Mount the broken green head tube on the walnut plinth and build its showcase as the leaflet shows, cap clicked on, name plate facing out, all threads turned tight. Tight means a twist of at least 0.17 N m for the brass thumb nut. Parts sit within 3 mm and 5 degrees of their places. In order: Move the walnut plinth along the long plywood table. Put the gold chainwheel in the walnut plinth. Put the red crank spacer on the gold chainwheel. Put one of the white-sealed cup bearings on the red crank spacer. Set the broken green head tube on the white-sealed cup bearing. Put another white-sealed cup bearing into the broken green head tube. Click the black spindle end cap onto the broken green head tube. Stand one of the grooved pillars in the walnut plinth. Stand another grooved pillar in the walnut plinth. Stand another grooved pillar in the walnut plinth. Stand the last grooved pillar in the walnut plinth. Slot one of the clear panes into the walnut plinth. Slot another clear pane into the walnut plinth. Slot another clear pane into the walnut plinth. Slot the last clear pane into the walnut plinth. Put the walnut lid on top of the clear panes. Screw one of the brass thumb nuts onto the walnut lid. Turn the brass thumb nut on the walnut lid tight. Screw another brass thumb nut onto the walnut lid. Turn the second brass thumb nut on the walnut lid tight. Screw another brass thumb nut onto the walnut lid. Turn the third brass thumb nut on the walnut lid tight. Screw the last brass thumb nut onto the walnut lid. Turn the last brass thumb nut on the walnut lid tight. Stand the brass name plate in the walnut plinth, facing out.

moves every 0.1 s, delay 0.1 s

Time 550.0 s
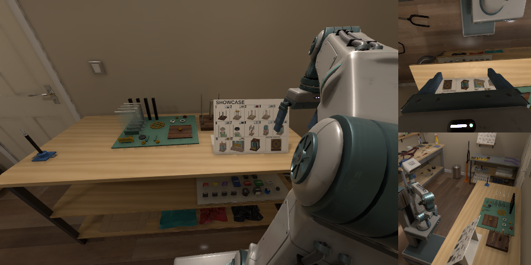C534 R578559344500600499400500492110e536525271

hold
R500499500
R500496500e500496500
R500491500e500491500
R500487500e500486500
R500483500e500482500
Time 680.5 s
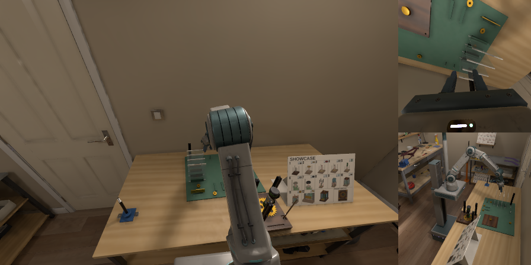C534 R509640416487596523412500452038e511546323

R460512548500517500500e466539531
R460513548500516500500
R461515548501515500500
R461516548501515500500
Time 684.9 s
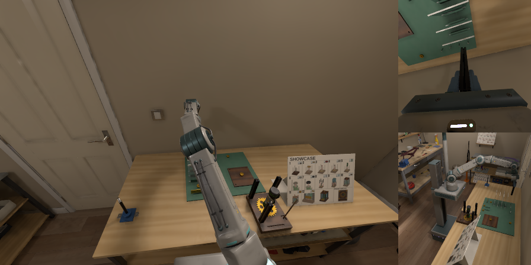C534 R493623440503596528401499512020e497562334

R550481459499516500500
R552488458500517499500
R553494456500517499500e505470465
R553496456499517500500
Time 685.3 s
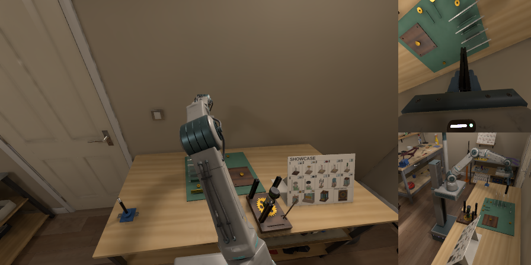C534 R513615423509596527406499535020e500547318

R553498456499518500500
R554497456499518499500
R553497456500518499500
R553497456500518500500
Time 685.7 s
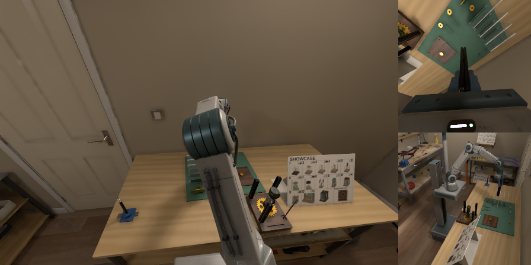C534 R535614405516596523418500557020e505538306

R553497456499518500500
R553497456499518500500e514487478
R552497456500518500500e514489479
R552497456500517500500
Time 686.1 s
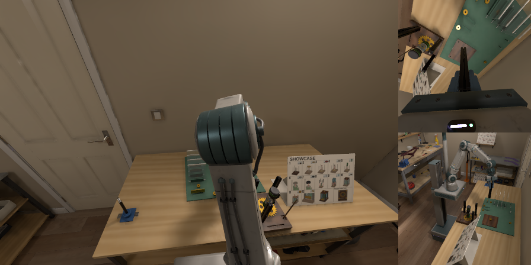C534 R557613386521596519435499576020e512532296

R553497456499517499500
R553497456499517499500
R552496457500516500500
R552496456500516500500
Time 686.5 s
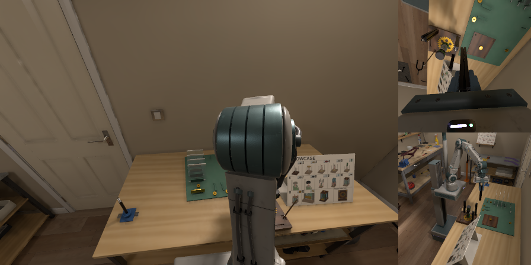C534 R579612368525596513456500590020e521528288

R553497455500515500500
R552499456499514499500
R551501457500514500500
R550503459500513500500
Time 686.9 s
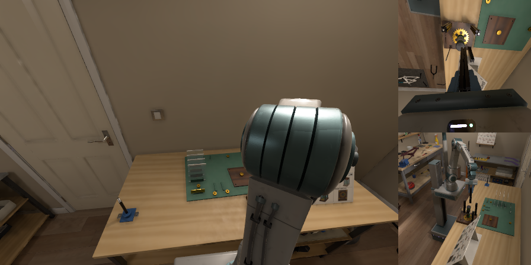C534 R600611349527596507476500597020e528526284

R539507467500510499500
R526510478499506499500
R511508491499503499500
R504504498500501500500
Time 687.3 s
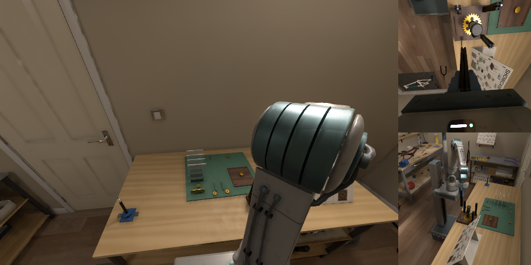C534 R614614336527596504488500599020e530527288

R500501500
hold
hold
hold
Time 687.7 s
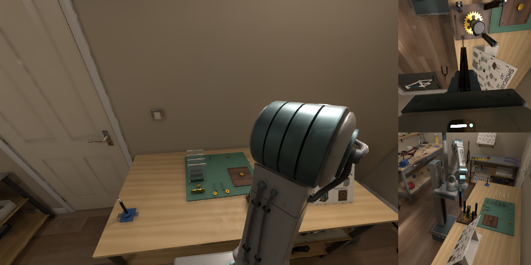C534 R615615336528596504488499599020e531527288

hold
R501502499
R501504499
R501506499
R500506500
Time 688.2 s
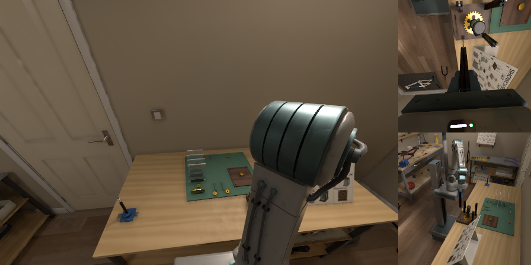C534 R615616336527596504488499599020e531527288

R501505499
R501503499
R500502500
R498502502
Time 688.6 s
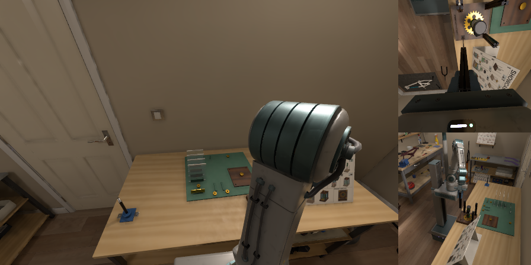C534 R615618336527596504488499599020e531528290

R499502501
R501502499
R501503499
R499504501
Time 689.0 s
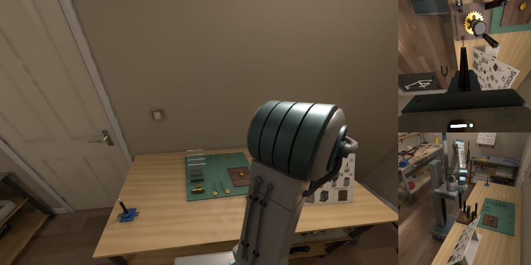C534 R615619336527596504488499599020e531528290

R499505501
R500505500
R501505499500500500500
hold
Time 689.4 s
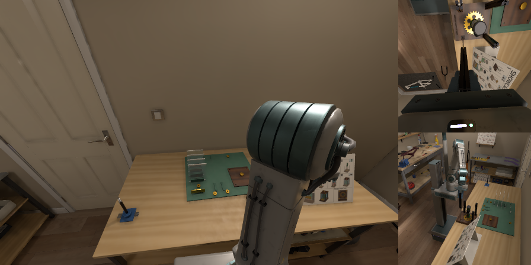C534 R615619336528596504488499599020e531528290

hold
R500502500
R500500500
R500499499
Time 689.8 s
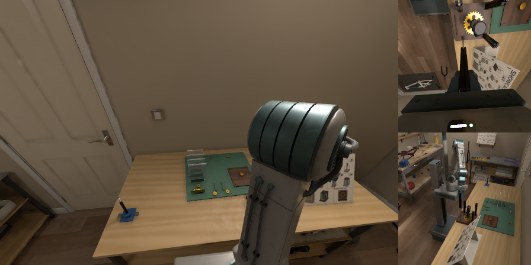C534 R615619336528596504488500599020e531528290

R499500498
R500500500
R502501502
R501502501
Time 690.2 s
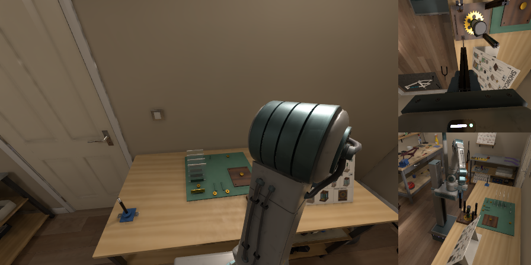C534 R615619336528596504488499599020e531528291

R499502498
R499502498
R500502500
hold
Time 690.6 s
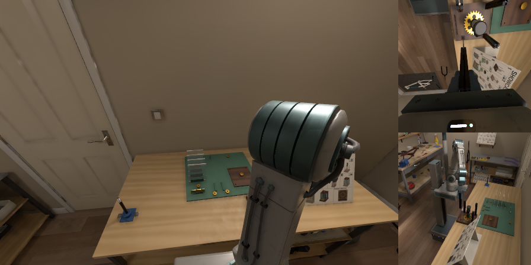C534 R615620336528596504488499599020e531528290

hold
hold
hold
R500520500
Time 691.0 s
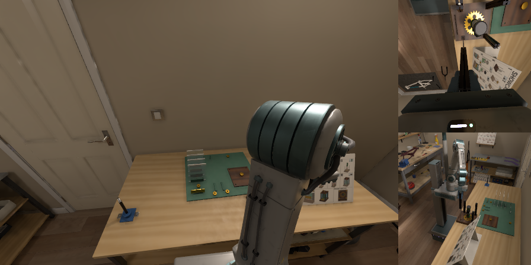C534 R615620336528596504488500599020e531528291

R500541500
R501553500
R501552500
R501551499
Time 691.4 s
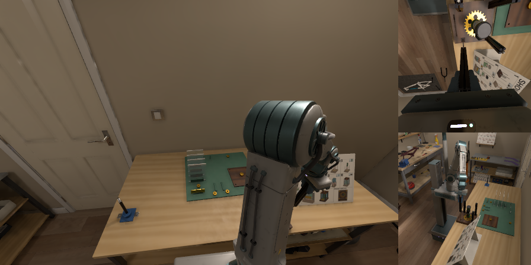C534 R615637336528596503488500599020e534532303

R501551499
R501552499
R501550498500501500500
R501534498
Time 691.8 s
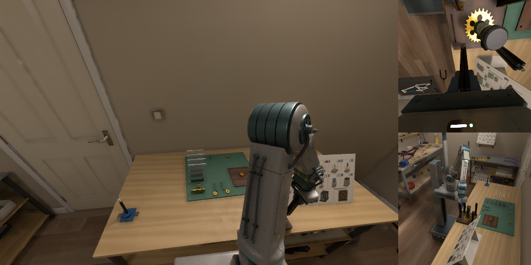C534 R615658336528596504488500599020e543539315

R501517498
hold
hold
hold
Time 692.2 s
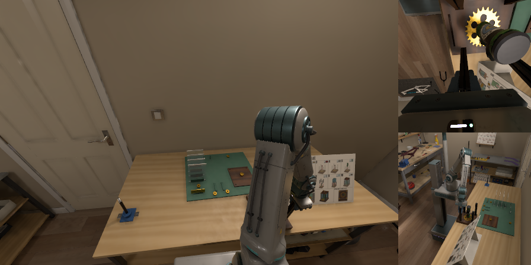C534 R615665336528596503489500599020e545541317

R500499499
R500500499501500500512
hold
R500499500
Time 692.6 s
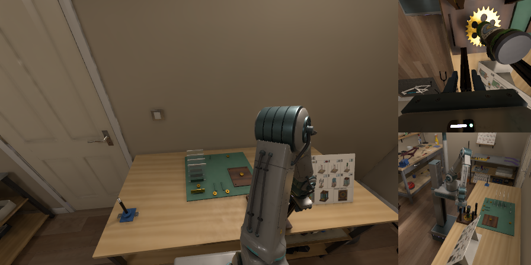C534 R615665336528596504489499599032e546540317

hold
R499497501
R499489501
R499478501
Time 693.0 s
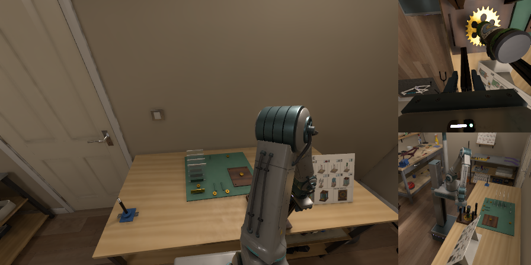C534 R615664336528596504489499599032e544540316

R500460501
R498446501
R492440504499500502500
R483443508499500503497e473485467
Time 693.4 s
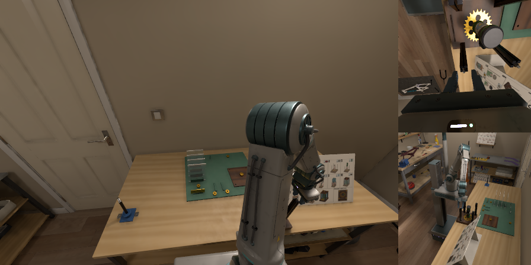C534 R613643337527596504489499599032e534533306

R471453515499500503500
R458465521499500503500
R449480526499500503500
R445492529499500504500
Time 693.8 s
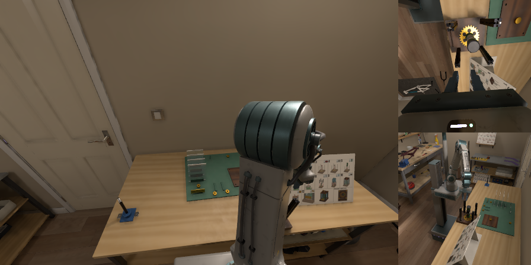C534 R598628345523597503489499599029e525529294

R444501530499500504500
R443506529499500504500
R443509528499499504497e476507509
R444510529500499504496
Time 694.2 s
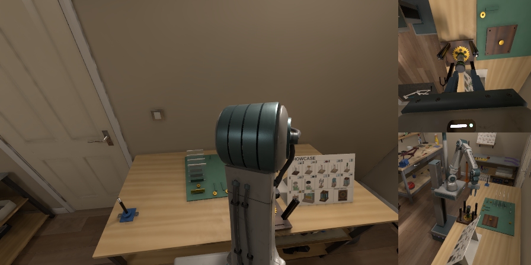C534 R575630358518598502488500599027e516531295

R444510529500500504500
R444510528500500504500
R444510528499500505500
R445510529499500505500
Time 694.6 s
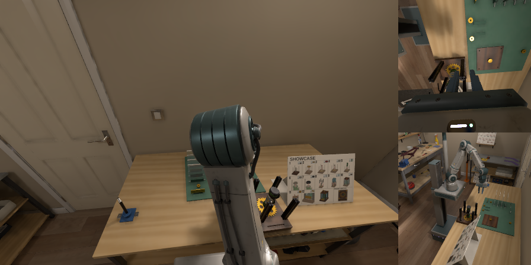C534 R551634370513599501488500599025e506535300

R445511529500500504500
R444511528500500504500
R444510528500499504500
R445511529500499504500e476519517
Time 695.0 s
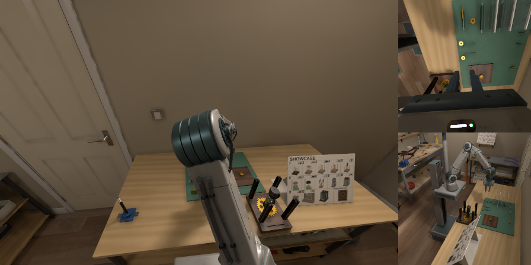C534 R528638382508600501488500599025e497541307

R446514529500500504500e476522518
R446517528500500504500e478524519
R449522527500500504500
R454527524500500503500
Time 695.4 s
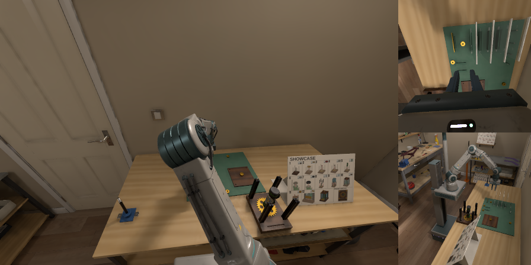C534 R506646394503600500488500599025e487551315

R468528517500500502500
R483525510500500502500
R495516504
R499507501
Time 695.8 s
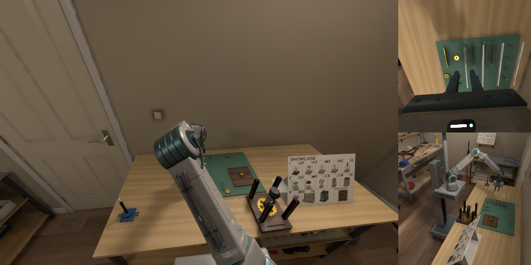C534 R497656399500600499488501599025e483559320

hold
hold
R501500500
hold
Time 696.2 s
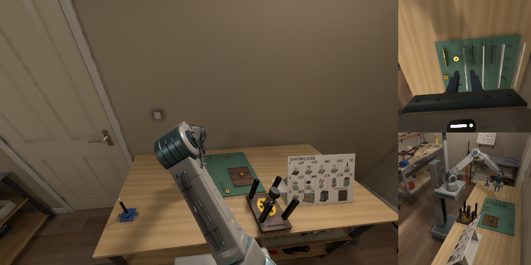C534 R497656399500600500488500599025e483559320

R501502500
R501511500
R500521501
R500526502
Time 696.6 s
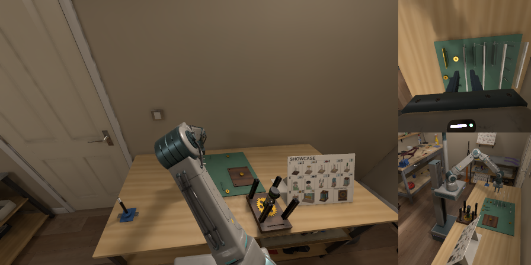C534 R497660399500600500488500599025e483560322

R500525501
R501518501
R500510500
R500504500
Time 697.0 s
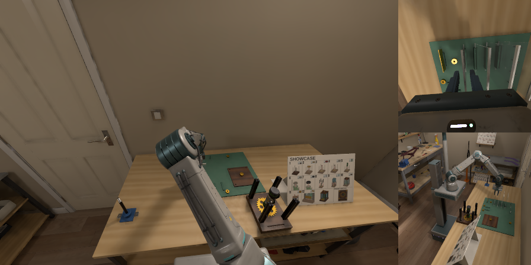C534 R497668399500600500488500599025e482564325

hold
hold
R501500500500500500475
hold
hold
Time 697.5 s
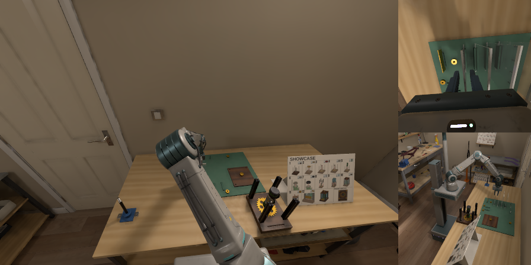C534 R497669399500600500488500599008e482564325

R500499500
hold
hold
hold
R500489500
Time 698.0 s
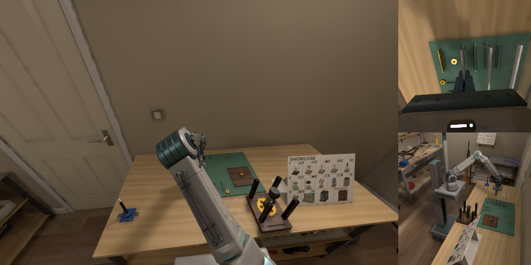C534 R497669399500600500488500599003e482564325

R500478500
R500470500e501488489
R501468499e502487489
R511469496e507485489
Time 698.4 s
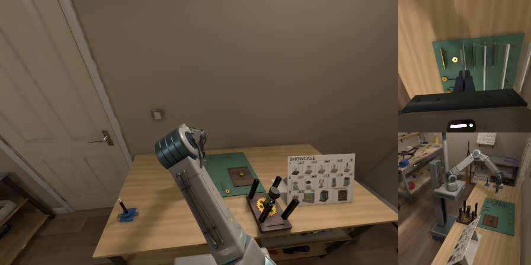C534 R497658399500600500488500599003e483560321

R524471493
R540471487
R551470484
R557471481
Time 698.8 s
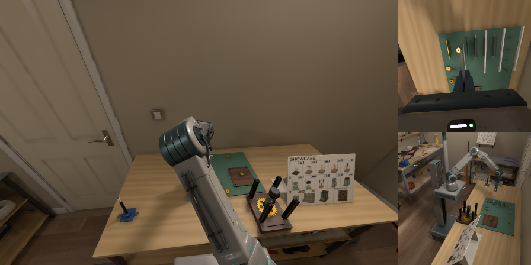C534 R512645394500600500488500599003e491550316

R559473481
R559474481
R560475481e525483490
R560475480e524486491
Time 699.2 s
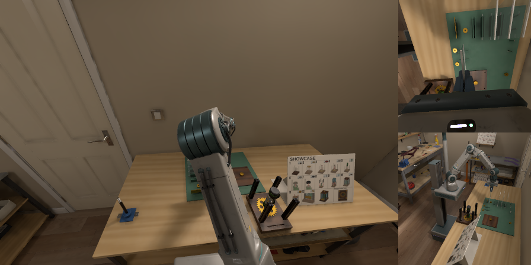C534 R536635386500600500488500599003e503541312

R560475481500501499500
R560475481
R560475481
R559475481
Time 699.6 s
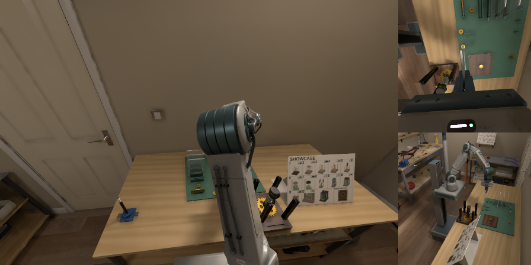C534 R561624378500600500489500599003e514537309

R560476481
R561478481
R559482481e522501508
R547490485
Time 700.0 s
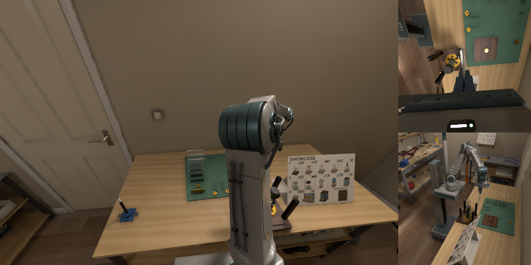C534 R586615369500600500489500599003e524535309

R532499490
R516504495
hold
R500501500
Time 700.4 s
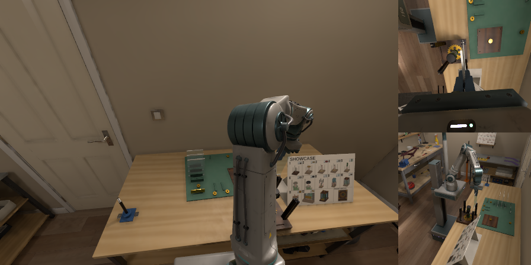C534 R594615366500600500489500599003e528536312

hold
hold
R500500500
R499501500
R498507500
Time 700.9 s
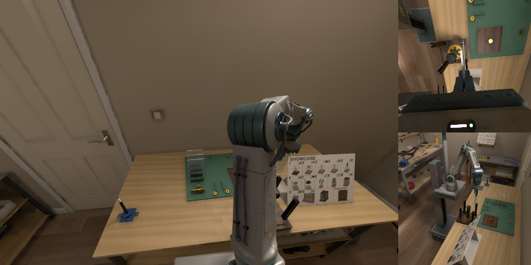C534 R594616366500600500489500599003e528536312

R498512501
R499512501
R499509500
R500507500
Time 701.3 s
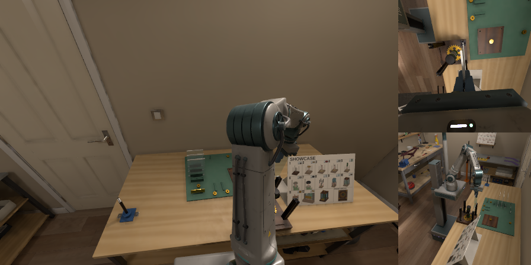C534 R594620367500600499489501599003e527537313

R500506500
R500504500
hold
hold
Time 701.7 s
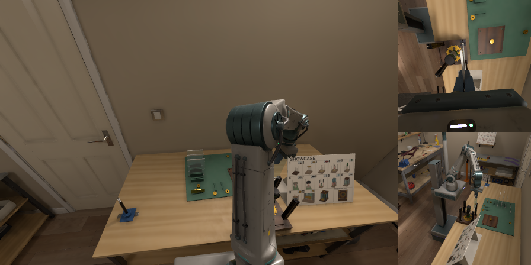C534 R594622367501600500489500599003e528538314

hold
R500519500
R500538500500501500500
R500548500
R500546500
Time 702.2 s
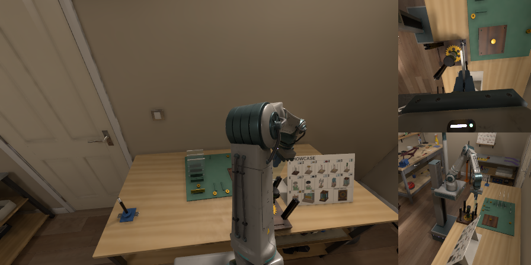C534 R594632367501600499489501599003e528541319

R500546499e503515522
R500546499e504517523
R500547500
R500544499
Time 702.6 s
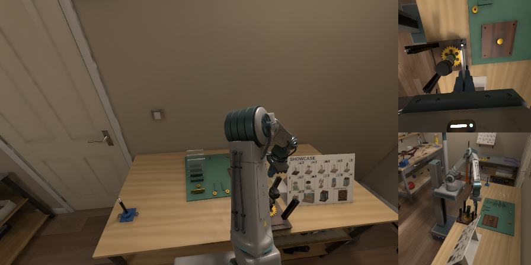C534 R594652367501600500489501599003e530548328

R500531499
R499516500
R499505500
hold
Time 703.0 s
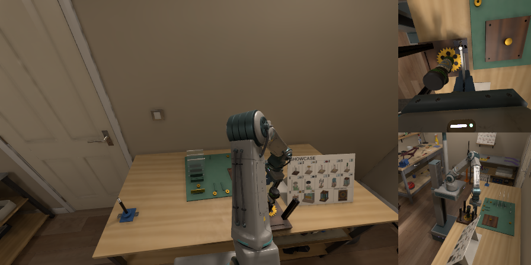C534 R594663367500600500489500599003e532551332

hold
hold
R499499500500500500518
hold
hold
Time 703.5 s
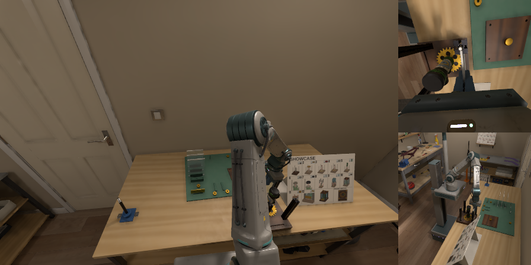C534 R594663367500600500489500599020e532551332

hold
R501494500
R501484500
R500468500
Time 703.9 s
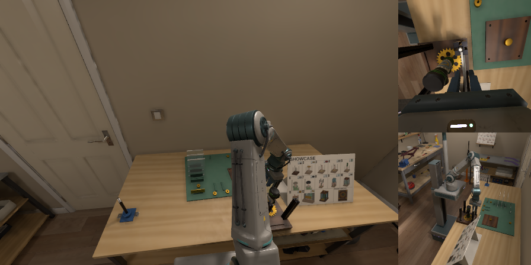C534 R594662367500600500489500599021e532550331

R499452500
R495442502
R487441505e484481473
R474450511
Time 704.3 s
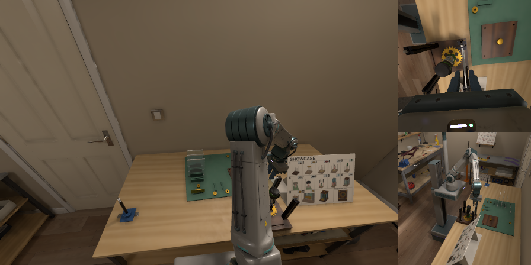C534 R593641367500600500490500599021e527541320

R460464517
R450480521499499500500
R445494523
R443505524500499501503
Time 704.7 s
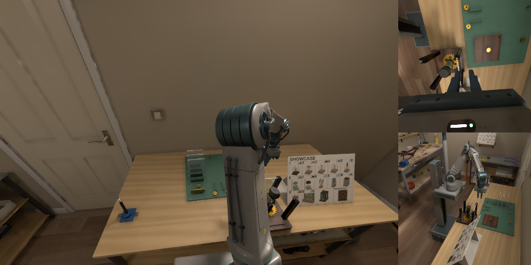C534 R576628375501600500489501599021e518539314

R443512524e474508503
R445515524
R445516524
R445516524
